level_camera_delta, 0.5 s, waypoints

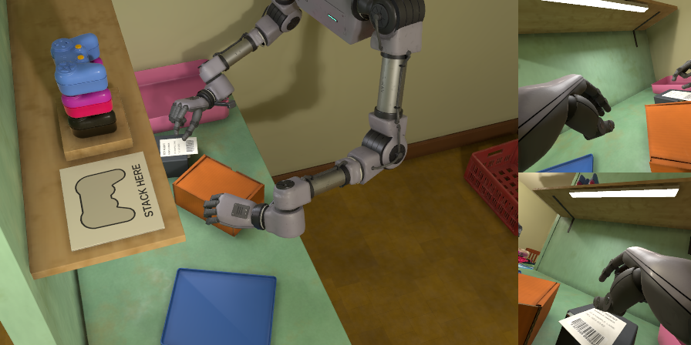R -233 1247 1361, -36 57 -74, -54 -78 -33, 16, tips 15 24 124, 22 68 125, 5 43 74, -11 40 67, -27 38 59. L -100 1204 1026, -48 75 46, 83 55 -2, 16, tips 15 -31 124, 22 -62 125, 5 -63 125, -12 -63 122, -32 -64 110. Base. Camera 1382, 0 72 69, 100 -1 0

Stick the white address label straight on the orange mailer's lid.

R499500499500500500499t500500500i500500500m500500500r500501499l500500500 L500499499500500500501t500500500i500500500m500499500r500499500l500500500 B499583345
